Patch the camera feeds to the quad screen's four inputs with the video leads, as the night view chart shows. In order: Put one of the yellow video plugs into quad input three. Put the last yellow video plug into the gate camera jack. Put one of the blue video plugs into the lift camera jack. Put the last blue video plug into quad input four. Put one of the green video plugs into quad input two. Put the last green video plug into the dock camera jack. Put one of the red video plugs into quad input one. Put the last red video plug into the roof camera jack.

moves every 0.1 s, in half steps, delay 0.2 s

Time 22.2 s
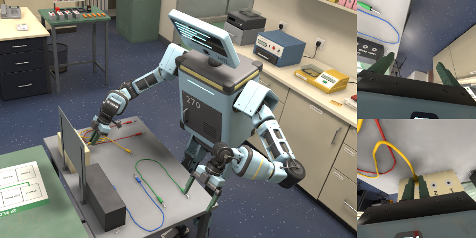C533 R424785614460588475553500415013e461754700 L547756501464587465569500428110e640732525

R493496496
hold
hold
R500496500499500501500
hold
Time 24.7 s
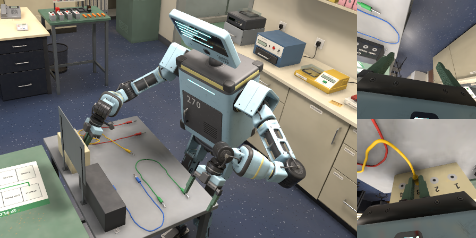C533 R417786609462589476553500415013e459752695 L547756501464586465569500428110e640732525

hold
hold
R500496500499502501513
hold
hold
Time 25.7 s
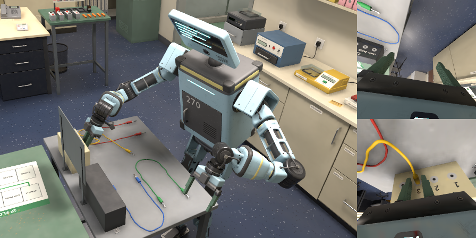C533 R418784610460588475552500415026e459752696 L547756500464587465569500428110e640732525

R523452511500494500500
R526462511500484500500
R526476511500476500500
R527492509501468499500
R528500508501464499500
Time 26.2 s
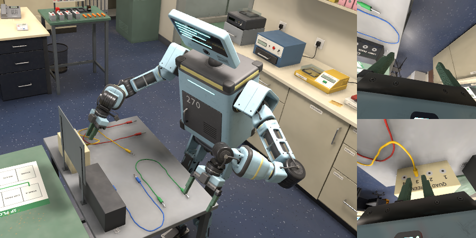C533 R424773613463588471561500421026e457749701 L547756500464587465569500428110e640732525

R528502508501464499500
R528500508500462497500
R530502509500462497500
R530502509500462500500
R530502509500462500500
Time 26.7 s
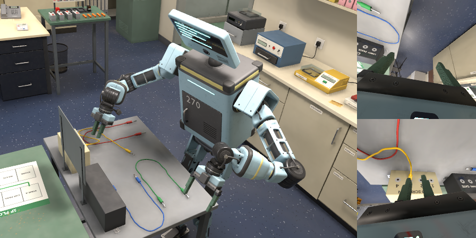C533 R432773615476588460585500447026e458746710 L547756501464587465569500428110e640732525

R530500509501462499503
R528500511501464499500
R528502511500464497500
R531502511500462497500
R530500512501462499500
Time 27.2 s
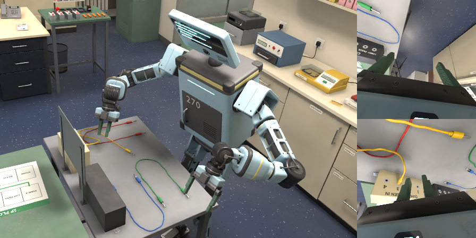C533 R441773618491588454598500481029e458742718 L547756500464587465569500428110e640732525

R530500512501462499500
R530502512501462499500
R531502511500464500500
R530502512500464500500
R530502512501462499500
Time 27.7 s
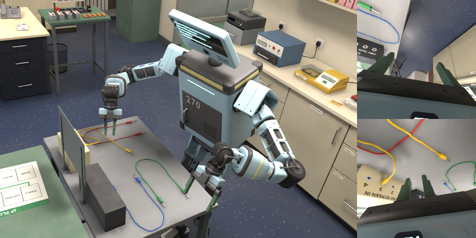C533 R449774621507588454599500516029e458738722 L547756500464587465569500428110e640732525

R529500514501462499500
R529500514501462499500
R531502514500462497500
R530506512500464497500
R527510509501464499500
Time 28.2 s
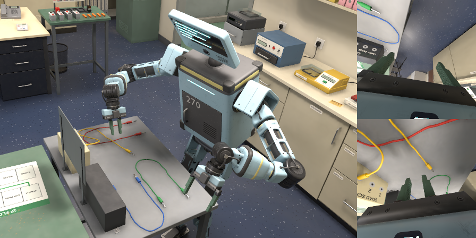C533 R457774625524589460586500550029e457737722 L547756500464587465569500428110e640732525

R524520501500462500500
R521530495500464500500
R517530494501470499500
R514524494501476499500
R508514497500486500500
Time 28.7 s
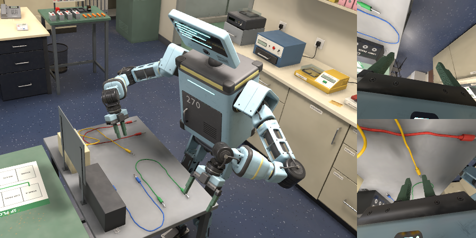C533 R464780625536588470565500576029e457741717 L547756500464587465569500428110e640732525

hold
hold
hold
hold
R507518493
R517534483
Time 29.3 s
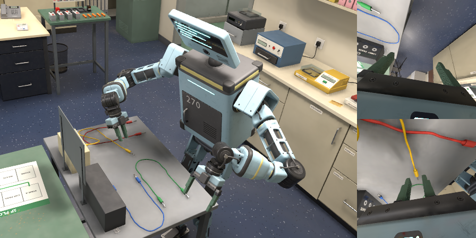C533 R465782625537588472560500580029e457742716 L547756501464587465569500428110e640732525

R522544480500502500500
R522544480
R519540483
R514532488
R510524493
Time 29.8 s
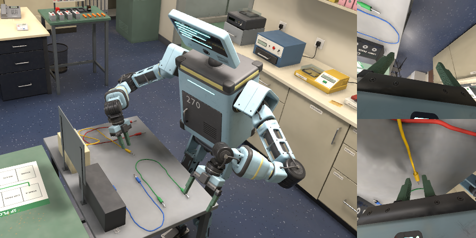C533 R470792620537588472561500579029e460748712 L547756501464587465569500428110e640732525

R508518494
R506510497
hold
R501506499
hold
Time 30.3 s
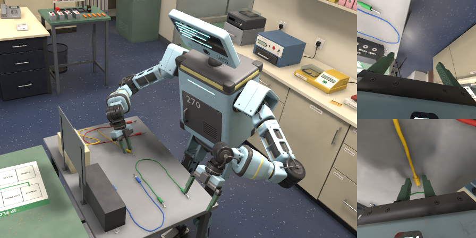C533 R471796619537588471561500579028e461750711 L547756501464587465569500428110e640732525

R501506499500500500503
hold
hold
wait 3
R500506497501500499470
hold
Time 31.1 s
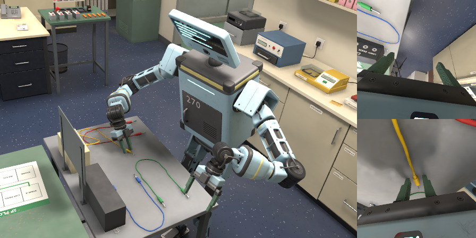C533 R472796619536589471561500579030e461750711 L547756501464587465569500428110e640732525

R503506500
hold
hold
hold
R504496501
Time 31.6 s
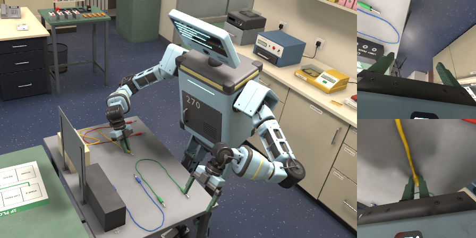C533 R471796618536588471562501579012e461750711 L547756501464587465569500428110e640732525

R504482501
R501466493500506500500
R500464486499514501500
R500472475499522501500
R501482465500530500500
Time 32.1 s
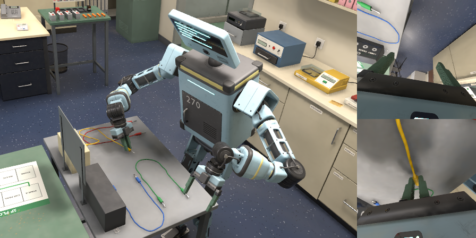C533 R472790617535589470565500576012e460749710 L547756501464587465569500428110e640732525

R499488460500536500500
R501492459499538501500
R501492459499538501500
R501492459499538501500
R499492460499538501500
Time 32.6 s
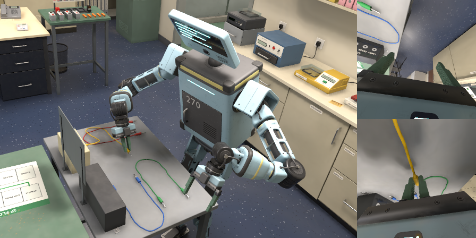C533 R472786607524589460586500550012e461753704 L547756501464587465569500428110e640732525

R499492460499538501500
R499492460499538501500
R499492460499538501500
R501492462499538501500
R501492462500538500500
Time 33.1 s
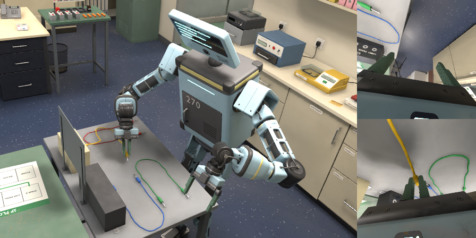C533 R472784596508588454599500516013e464758695 L547756501464587465569500428110e640732525

R501492462500538500500
R498492462499538501500
R499490463499538501500
R499492463499538501500
R499492463500538503500
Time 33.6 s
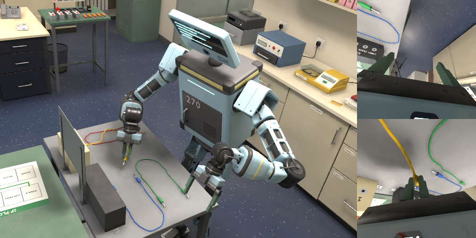C533 R472782585491588454598499480013e468763682 L547756501464587465569500428110e640732525

R499490463500538503500
R501490465499538501500
R501492465499538501500
R498492465499538501500
R495494468499538501500
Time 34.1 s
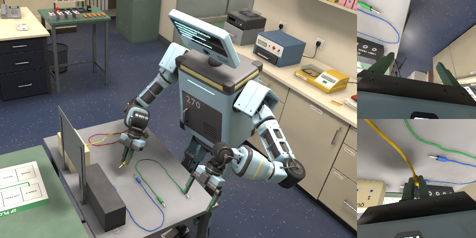C533 R471780575475588461584500446013e475764666 L547756501464587465569500428110e640732525

R487500471499536501500
R477506475499536501500
R471510481499534501500
R473510485499530501500
R480508492499520501500e501492484
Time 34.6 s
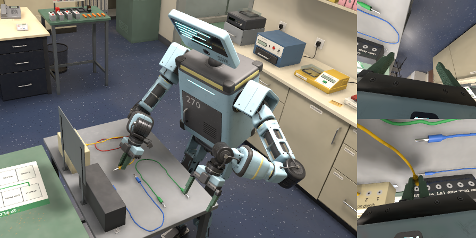C533 R467781568463588472561500420013e480763654 L547756501464587465569500428110e640732525

hold
hold
hold
hold
hold
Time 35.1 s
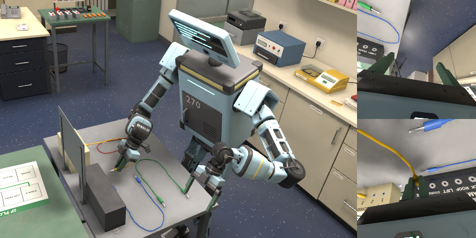C533 R464782567460588475553500415013e481762652 L547756501464587465569500428110e640732525

R491510495501500496500
R481518490503498494500
R476516485503498494500
R473510485503498497500
R476504485501498499500
R477502486
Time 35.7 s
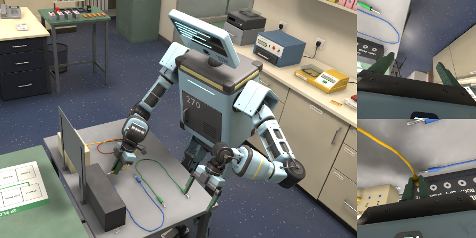C533 R460785564464590476555500416013e480760650 L547756500464587465569500428110e640732525

R479500488
R484500490
R490498493
hold
hold
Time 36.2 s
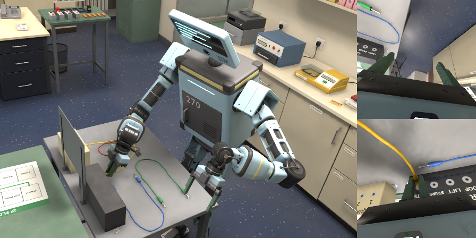C533 R455786561464590476555500416013e479758648 L547756500464587465569500428110e640732525

hold
R493498496
R489498492
R483498489
R479498488
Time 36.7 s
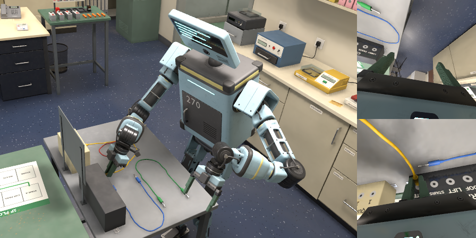C533 R454786560465591477555500416013e479757647 L547756501464587465569500428110e640732525

R477498486
R474498484
R470498482
R471498484497500503500
R479498488
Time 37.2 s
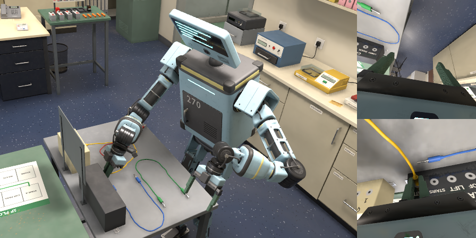C533 R451786558465591477555500416013e478755644 L547756501464586465569500428110e640732525

hold
hold
R489498495
R497498500
R500498500
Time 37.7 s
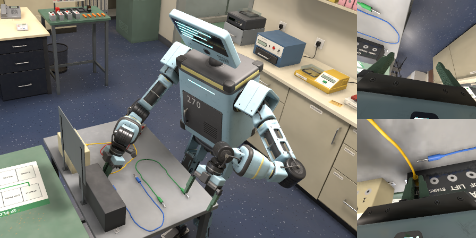C533 R451786558466591478555500416013e478755644 L547756501464586465569500428110e640732525

hold
R500496500
hold
hold
hold
R500496500499500501513
